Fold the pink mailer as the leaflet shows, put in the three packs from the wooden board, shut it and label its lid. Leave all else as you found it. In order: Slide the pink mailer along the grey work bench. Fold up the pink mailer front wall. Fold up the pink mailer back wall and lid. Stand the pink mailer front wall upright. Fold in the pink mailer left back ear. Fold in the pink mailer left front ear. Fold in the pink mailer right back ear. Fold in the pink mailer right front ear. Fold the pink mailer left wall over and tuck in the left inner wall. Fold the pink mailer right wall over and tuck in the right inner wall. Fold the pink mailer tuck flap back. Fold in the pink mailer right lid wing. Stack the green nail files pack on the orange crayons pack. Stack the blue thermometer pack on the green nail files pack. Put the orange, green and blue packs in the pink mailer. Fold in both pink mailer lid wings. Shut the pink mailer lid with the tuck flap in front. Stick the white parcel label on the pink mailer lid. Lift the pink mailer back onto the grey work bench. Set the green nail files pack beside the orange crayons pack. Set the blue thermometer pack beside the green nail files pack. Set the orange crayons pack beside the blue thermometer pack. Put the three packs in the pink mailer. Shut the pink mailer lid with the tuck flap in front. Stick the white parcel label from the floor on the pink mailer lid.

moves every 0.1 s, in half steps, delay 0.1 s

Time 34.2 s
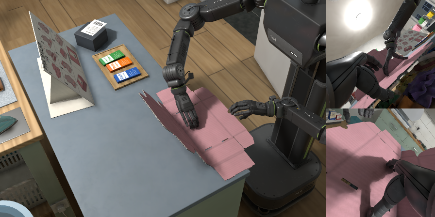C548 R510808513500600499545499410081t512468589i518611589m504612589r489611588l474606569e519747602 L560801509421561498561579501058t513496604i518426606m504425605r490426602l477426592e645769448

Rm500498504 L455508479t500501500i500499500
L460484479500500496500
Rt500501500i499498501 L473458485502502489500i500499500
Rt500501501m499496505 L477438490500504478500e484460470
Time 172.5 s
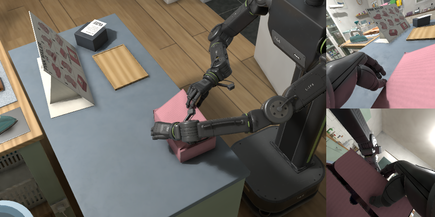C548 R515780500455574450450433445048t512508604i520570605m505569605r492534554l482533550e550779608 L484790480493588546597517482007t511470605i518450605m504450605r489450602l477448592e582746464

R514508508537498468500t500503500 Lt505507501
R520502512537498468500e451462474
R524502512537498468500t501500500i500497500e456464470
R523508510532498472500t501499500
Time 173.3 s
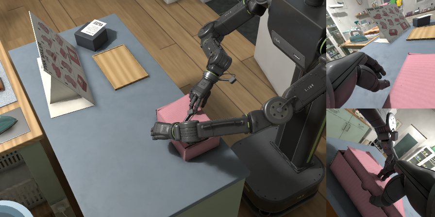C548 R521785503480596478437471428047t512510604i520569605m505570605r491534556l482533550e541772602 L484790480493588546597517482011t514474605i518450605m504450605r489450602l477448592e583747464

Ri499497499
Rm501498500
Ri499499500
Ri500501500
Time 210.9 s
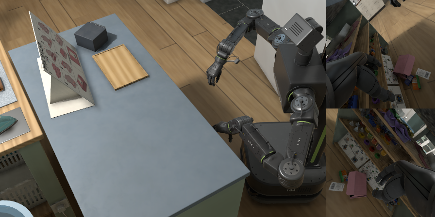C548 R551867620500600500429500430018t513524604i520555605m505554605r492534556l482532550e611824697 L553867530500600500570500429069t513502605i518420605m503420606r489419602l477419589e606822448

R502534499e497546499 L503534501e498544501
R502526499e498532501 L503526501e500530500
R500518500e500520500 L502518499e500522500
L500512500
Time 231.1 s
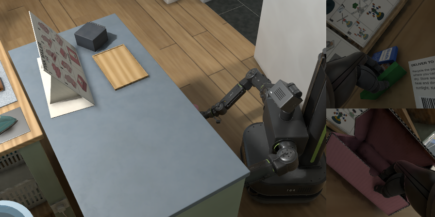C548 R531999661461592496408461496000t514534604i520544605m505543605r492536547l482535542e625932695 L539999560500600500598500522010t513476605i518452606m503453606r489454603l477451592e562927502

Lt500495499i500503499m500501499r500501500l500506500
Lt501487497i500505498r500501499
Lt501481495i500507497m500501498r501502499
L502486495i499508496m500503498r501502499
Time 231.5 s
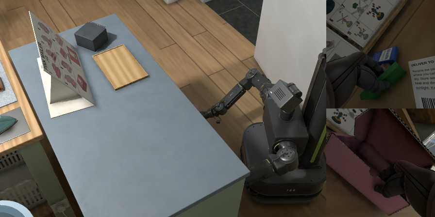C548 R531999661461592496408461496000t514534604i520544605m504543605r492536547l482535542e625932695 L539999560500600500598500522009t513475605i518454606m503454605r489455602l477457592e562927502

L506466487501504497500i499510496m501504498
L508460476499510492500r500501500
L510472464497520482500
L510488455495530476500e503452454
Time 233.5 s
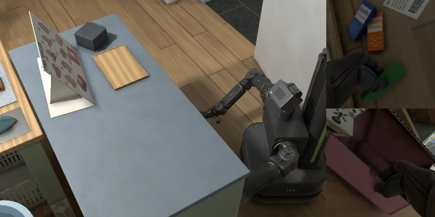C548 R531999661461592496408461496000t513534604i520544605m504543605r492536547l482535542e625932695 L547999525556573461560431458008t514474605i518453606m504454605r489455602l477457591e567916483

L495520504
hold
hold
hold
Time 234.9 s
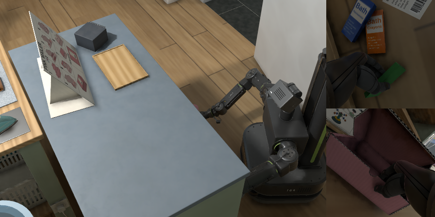C548 R531999661461592496408461496000t513534604i520544605m504543605r492536547l482535542e625932695 L543999529559569458557428460028t513483605i518442606m504443605r489444602l476444592e564916488

L471452524525492536500t499515499i499484499m500483500r501486500l499482499e513462461
L473452524525492536500t499509500m500486500r500488500l501489498
Rm498488493 L481466518519494527500t500504500l501495498
hold
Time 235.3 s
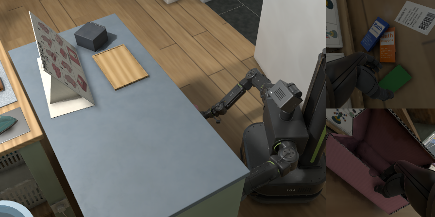C548 R531999661461592496408461496000t513534604i519544605m506543605r492536547l482535542e625932695 L537999533545584470571446455061t512499605i517424605m504425606r489425603l476424591e566910481

hold
Ri497484492m497490494
L500498500
hold
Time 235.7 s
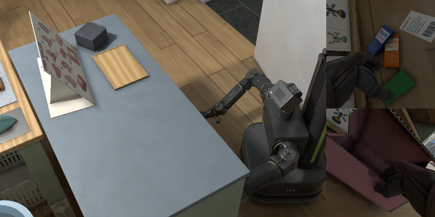C548 R531999661461592496408461496000t513534604i519544605m508544605r492536547l482535542e625932695 L537999534542587474573450454062t513498604i517423605m504424605r489423603l477425592e567910481

L489502515506498504500
Rt504525487m496488493 L466510545515494516500
L448516572525492525500
L437518587529490530500
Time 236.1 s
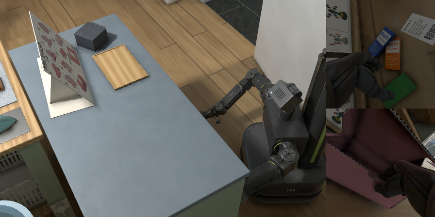C548 R531999661461592496408461496000t512534604i519543605m508545605r492536547l482535542e625932695 L533999538539590478576456453062t513498604i517423605m504424605r489423603l477425592e566912483

L434520590532488533500
L433522593534488532500
Ri497485492m496486492 L444528582531490529500e493552543
L461540560521492522500
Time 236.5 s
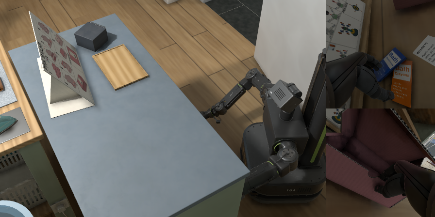C548 R531999661461592496408461496000t512534604i519543605m508545605r492536547l482535542e625932695 L522999554523597497585478452062t513498604i517423605m504423605r489423603l477425592e564920490

L478548538512496515500
Rt506525487m497484490 L491552521
L498542511
hold
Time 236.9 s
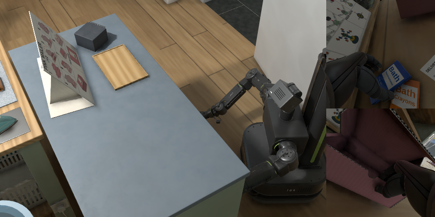C548 R531999661461592496408461496000t512534604i520543605m506545605r492536547l482535542e625932695 L518999561516599505587488453062t513498604i517423605m504423605r489423603l477425592e565927495

hold
hold
hold
Lt500495500i500506500m500505500r500504500l500504500
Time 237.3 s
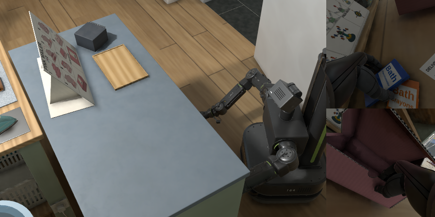C548 R531999661461592496408461496000t512534604i520543605m506545605r492536547l482535542e625932695 L518999561516599505588488453062t513498604i517423605m504423605r489423603l477425592e565929495

Ll500504500
Lt500495500i500506500m500505500r500504500l499503500
Lt500495500i500506500m500505500r500504500l499499499
Lt500495500i500505500m500505500r500505500l499498498
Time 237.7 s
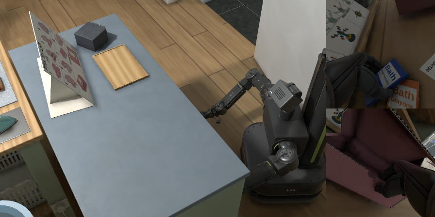C548 R531999661461592496408461496000t512534604i520543605m506545605r492536547l482535542e625932695 L518999561516599505588489453051t513493604i517430605m504430605r489428603l478432593e565929495

Lt499500500i500501500m500505500l499496498
Lt500498500i500501500m499500500r500506500l499493498
Lt500491500i500504500m500501500r500506500l500498499
Lt501484499i500507500m500502499
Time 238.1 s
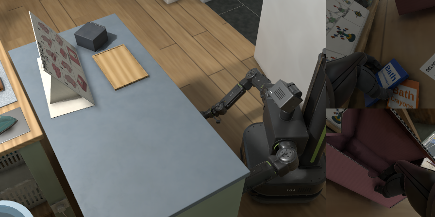C548 R531999661461592496408461496000t512534604i520543605m506545605r492536547l482535542e625932695 L518999561516599505588489453049t513493605i517432605m503431606r489433603l477426592e565929495

Lt501482498i500508499m500504499r500502499l500501500
L502488499i500508499m500504499r501503499l500501500
Rt507525487m497483489 L503470497
L515462479501500504500t500484498i500509499m500505499r501503500
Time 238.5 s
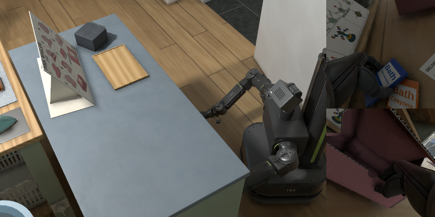C548 R531999661461592496408461496000t512534604i520543605m506545605r492536547l482535542e625932695 L518999561516599505588488453047t514491605i517432605m503432605r489433602l477429592e565928494

L539468451498502507500l500501500
L562482422497502510500
L574492409496504512500e557494398
L578496403496504512500
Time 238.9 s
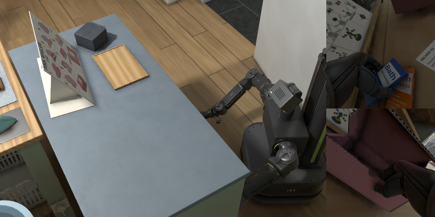C548 R531999661461592496408461496000t513534604i520544605m506544605r492536547l482535542e625932695 L526999550510599503588493452047t514491605i517432605m503432605r490433603l477430592e571926480

L580498402496504512500
L580500402496504512500
L578502403496504512500
L564512422497504510500
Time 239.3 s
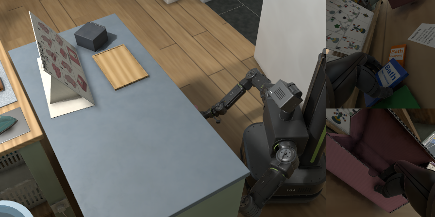C548 R531999661461592496408461496000t514534604i520544605m506544605r492536547l482535542e625932695 L539999534502600501587499451047t514491605i517432605m503432605r490433603l477430592e585926464

L542524449
L520528475
L507520491
Lt499484498m500504499r500503499l500501500
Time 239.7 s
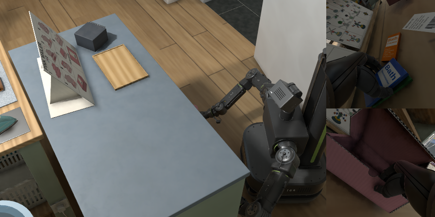C548 R531999661461592496408461496000t514534604i520544605m506544605r492536547l482535542e625932695 L544999527500600500586501450047t514491605i517432605m503432605r490433603l477430592e591927460

hold
hold
L500504500t499488499i500506500m500503500r500502500
L500506500t500496500i500502500m500501500r500501500
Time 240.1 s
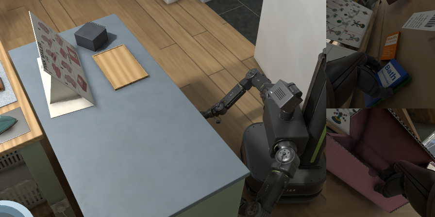C548 R531999661461592496408461496000t514534604i520544605m506544605r492536547l482535542e625932695 L544999527500600500586500450047t513492605i517432605m503432605r489433602l477431592e591928460

Lt500501500i500499500m500499500r500499500l500499500
L500496500t500501500i500499500m500499500r500499500l500498500
L500476500t500501500i500498500m500498500r500498500l500497500
L499458503t500502500i500498500m500497500r500497500l500497500e496472491
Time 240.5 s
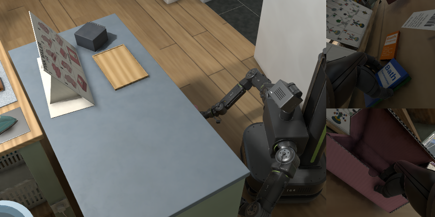C548 R531999661461592496408461496000t514534604i520544605m506544605r492536547l482535542e625932695 L544999527500600500586500450051t513494605i517430605m503430605r489431602l477429592e591927460

Rt504525487 L494454513500490500500t500505500i500494500m500494500r500493500l500496500
L487462527500476500500i500494500m500494500r500493500l500496500
L482480541500466500500
L476494550500460500500l500498499
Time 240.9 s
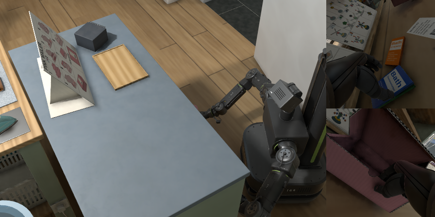C548 R531999661461592496408461496000t513534604i520544605m506544605r492536547l482535542e625932695 L542999531500600500591500459062t513498605i517424605m503424605r489424602l477424591e589926461

L475502553500456500500t499500500
L473504553500456500500l499497499
L476506554501456502500e460540563
L474506555499456503500
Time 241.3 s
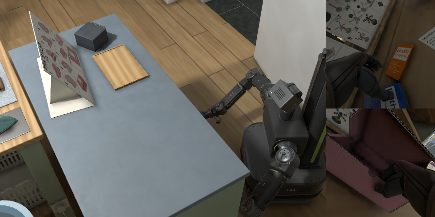C548 R531999661461592496408461496000t513534604i520544605m506544605r492536547l482535542e625932695 L538999539501600500598500480062t512498605i517423605m503424605r489423602l477424591e584932467

L476506554499456503500
L476506554500456500500
L474504555500454500500
L475508553500456500500
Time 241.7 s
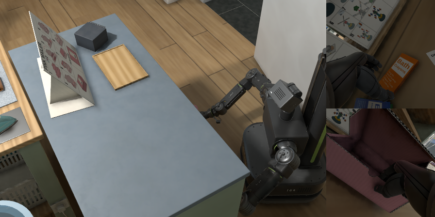C548 R531999661461592496408461496000t513534604i520544605m506544605r492536547l482535542e625932695 L534999549500600500599500510062t512498605i517423605m503424605r489423602l477422591e577940483

L481520544501464502500
L488536530501476502500e490528557
L494546517499486503500
L497546508
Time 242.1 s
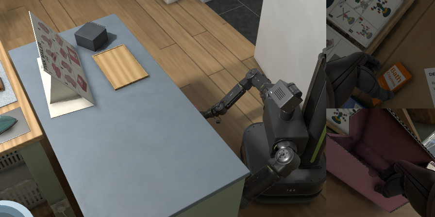C548 R531999661461592496408461496000t513534604i520544605m506544605r492536547l482535542e625932695 L531999555500600500596500527062t512498605i517423605m503424605r489423602l477422591e575945493

L499532503500498500500
hold
hold
hold
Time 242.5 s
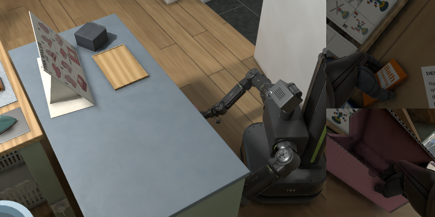C548 R531999661461592496408461496000t513534604i520544605m506544605r492536547l482535542e625932695 L531999556500600500596500528062t512498605i517423605m503424605r489423602l477422591e575947495

hold
Lt500495500i500505500m500505500r500505500l500505501
hold
Li500505500m500505500r500505500l500505501
Lt500496500i500505500m500505500r500505500l500502499
Lt500496500i500505500m500505500r500505500l499500499
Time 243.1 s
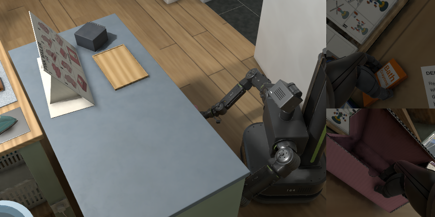C548 R531999661461592496408461496000t513534604i520544605m506544605r492536547l482535542e625932695 L531999556500600500596500528053t512494605i517428605m503428605r489428602l477430593e575947495

Lt500496500i500505500m500505500r500505500l499498498
Lt500498500i500501500m500501500r500505500l499500498
Lt500491500i500503500r500501500l500503498
Lt501484498i500505499m500502499r500501500
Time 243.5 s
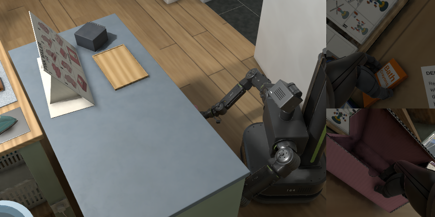C548 R531999661461592496408461496000t513534604i520544605m506544605r492536547l482535542e625932695 L531999556500600500596500528049t513494605i517432605m503432605r489433602l477431592e575947495

Lt501483498i500506499m500503499
L500486500t500483498i500509499m500505499l500501500
L500464500t499485498m500506499l499502500
L502448495500504500500
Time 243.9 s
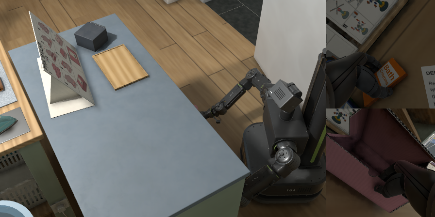C548 R531999661461592496408461496000t513534604i520544605m506544605r492536547l482535542e625932695 L531999556500600500596500528047t513491604i517431605m503431605r489431602l477434591e575946494

L505442490500510500500
L510452477500520500500
L517470461500532500500e510464436
L524486450500540500500e520462424
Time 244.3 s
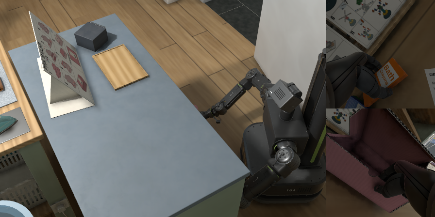C548 R531999661461592496408461496000t513534604i520544605m506544605r492536547l482535542e625932695 L532999553500600500598500521047t513491604i517432605m503431605r489431602l476436591e575942487

L528494444500546500500e529462420
L529496442500548500500e535460420
L529498442500548500500e539458423
L529498442500548500500
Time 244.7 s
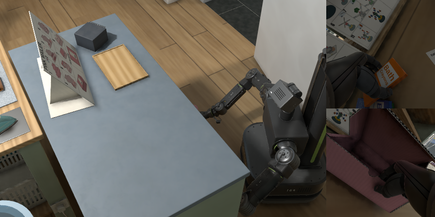C548 R531999661461592496408461496000t513534604i520544605m506544605r492536547l482535542e625932695 L536999544499600500600501494047t513491604i517432605m503431605r489431602l476436591e581935473

L529498442502548499500
L528498440501548497500
L528498440499548498500
L525504447500542500500
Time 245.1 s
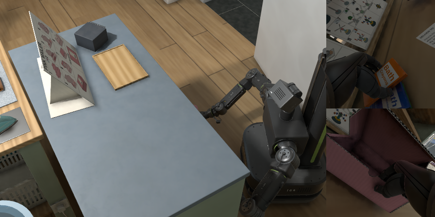C548 R531999661461592496408461496000t513534604i520544605m506544605r492536547l482535542e625932695 L541999534500600500594500466047t513491604i517432605m503431605r489431602l476436591e588928462

L519516460500532500500
L512522476500520500500
L506516487
hold
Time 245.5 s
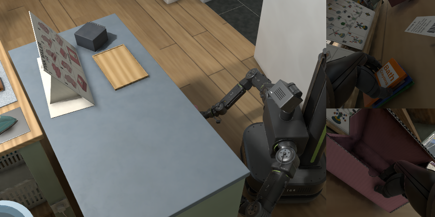C548 R531999661461592496408461496000t513534604i520544605m506544605r492536547l482535542e625932695 L544999528500600500586500450047t513491604i517432605m503431605r489431602l476436591e591926459

hold
hold
hold
L500502500t500492500i500504500m500503500r500501500
L501504502t500501500i500501500m500501500r500501500
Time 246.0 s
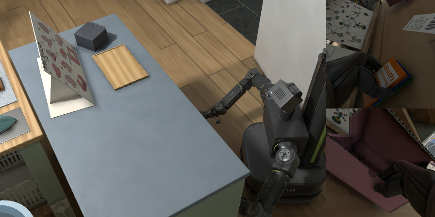C548 R531999661461592496408461496000t513534604i520544605m506544605r492536547l482535542e625932695 L544999527500600500586500449048t513492604i517431605m503431605r489431603l476436591e591926459

L501506502i500499500m500499500r500499500l500499500
Lt500501500i500498500m500498500r500498500l500498500
Lt500501500i500497500m500497500r500497500l500497500
L500500500t500502500i500497500m500497500r500496500l500496500
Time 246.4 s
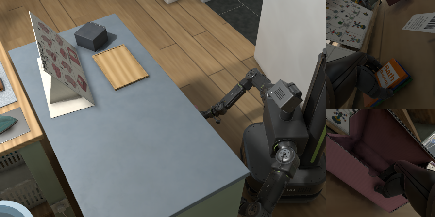C548 R531999661461592496408461496000t513534604i520544605m506544605r492536547l482535542e625932695 L544999527500600500586500449052t513494604i518429605m503429605r489430603l476434591e591926459

L500508500t500507500i500492500m500492500r500491500l500488499
L500518500t500506500l500487498
L500524500t500504500
L500526500l501497499
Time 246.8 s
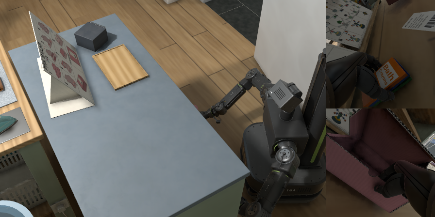C548 R531999661461592496408461496000t513534604i520544605m506544605r492536547l482535542e625932695 L544999527500600500586500449065t513500604i518422605m503422605r489421603l476421590e591928460

L500526500
L499526498
L500518500
hold
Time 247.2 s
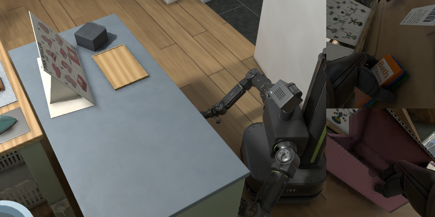C548 R531999661461592496408461496000t513534604i520544605m506544605r492536547l482535542e625932695 L544999527500600500586500449066t513500604i518422605m503422605r489421603l477420590e591930461

hold
hold
Lt500495500i500505500m500505500r501504500l500511502
hold
Lt500495500i500505500r500504500
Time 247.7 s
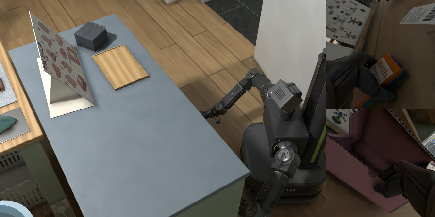C548 R531999661461592496408461496000t513534604i520544605m506544605r492536547l482535542e625932695 L544999527500600500586500449062t513498604i518424605m503423605r489423603l477427591e591931461

Lt500495500i500505500m501505500r500504500l500506500
Lt500495500i500505500r500504500l500505500
Lt499500500i500505500m500505500r500504500l500505500
Lt500501500i500505500m500505500r500504500l500499500
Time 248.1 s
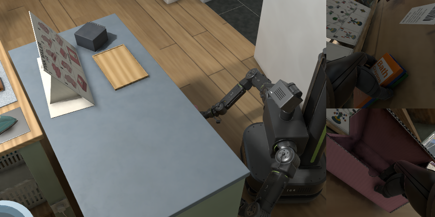C548 R531999661461592496408461496000t513534604i520544605m506544605r492536547l482535542e625932695 L544999527500600500586500449053t513494604i517431605m503426605r490428603l477435592e591931461

Li500501500r500505500
Lm500505500r500505500
Li500499500m500505500r500505500
Lm500505500r500500499
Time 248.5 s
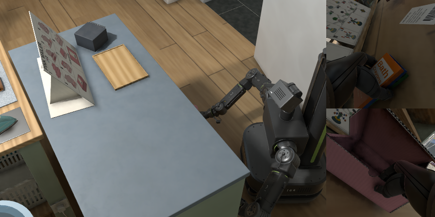C548 R531999661461592496408461496000t513534604i520544605m506544605r492536547l482535542e625932695 L544999527500600500586500449052t513495604i517431605m503429605r490433603l477433592e591931461

Lm500505500
Lm500505500
Lm500505500
Lm500505500
Rt504524488 Lm500505500
Lm500505500
Lt500496500i500502500m500501500
Lt500488500i500505500m500503499r500501500l500501500
Lt501481499i500509500m500505499r500502500
L500494500t501481498i500509499m500507499e494492500
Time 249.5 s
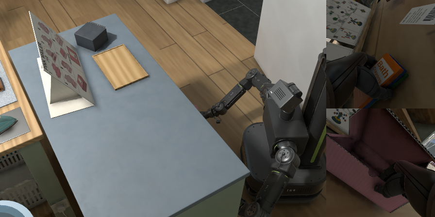C548 R531999661461592496408461496000t513534604i520544605m506544605r492536547l482535542e625932695 L544999527499600500586500449048t513493605i518432605m503432605r490432602l477434592e591931461

L500480500t501482498i500511499m500508499l500501500e494482496
L500466500i500511498m501509498r500503500
L500456500
L500462500t500482497l500501500
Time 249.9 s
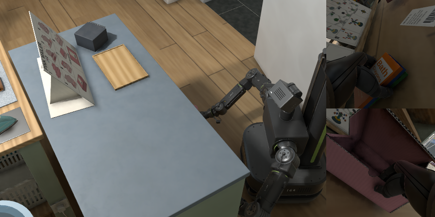C548 R531999661461592496408461496000t513534604i520544605m506544605r492536547l482535542e625932695 L544999527500600500586500449046t514492605i518433605m503433605r490433602l477435592e591928460

L499474498
Lt499481498m500507499
hold
hold
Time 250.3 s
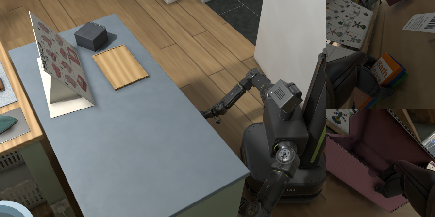C548 R531999661461592496408461496000t513534604i520544605m506544605r492536547l482535542e625932695 L544999527500600500586500449046t513493604i518434605m504434605r490433602l477435592e591926459

R500476500 L505474502500502500500
R500452500 L508450505500504500500
R500434500 L514432508
R500430500 L514428508500504500500
